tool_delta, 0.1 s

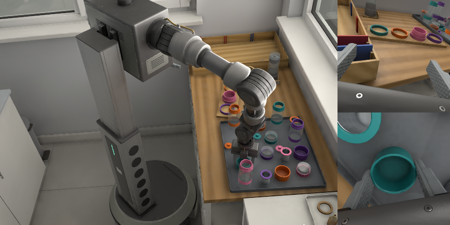R 223 1271 1023, 0 100 0, 96 0 -29, 62. L -24 1192 1730, 89 17 -42, -43 0 -90, 110. Base. Camera 1305, -6 68 74, 100 9 0

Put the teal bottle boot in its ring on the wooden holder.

R500500486500500500491 L500500500 B500500500
